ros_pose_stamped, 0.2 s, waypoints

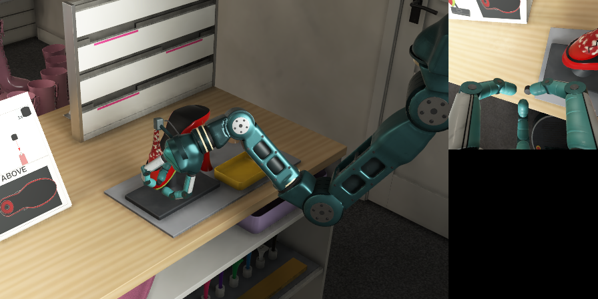R 617 162 1042, 51 15 -85, -47 -77 -42, 25, tips 0 -21 137, 18 11 136, -18 10 136. Base. Camera -67 1321 1955, 35 -78 -52, -90 -44 5
pose: {position: {x: 0.6172, y: 0.1621, z: 1.0421}, orientation: {x: -0.913, y: 0.298, z: -0.229, w: 0.157}}
gripper: {position: 0.0250}
thumb: {thumb_x: 0.0000, thumb_y: -0.0210, thumb_z: 0.1366}
index: {index_x: 0.0182, index_y: 0.0105, index_z: 0.1364}
middle: {middle_x: -0.0176, middle_y: 0.0102, middle_z: 0.1365}
base: {forward: 0.0000, left: 0.0000, turn_left: 0.000}

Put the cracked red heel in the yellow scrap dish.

pose: {position: {x: 0.6195, y: 0.1427, z: 1.0899}, orientation: {x: -0.915, y: 0.296, z: -0.229, w: 0.148}}
gripper: {position: 0.0249}
thumb: {thumb_x: 0.0000, thumb_y: -0.0215, thumb_z: 0.1369}
index: {index_x: 0.0172, index_y: 0.0095, index_z: 0.1364}
middle: {middle_x: -0.0181, middle_y: 0.0100, middle_z: 0.1366}
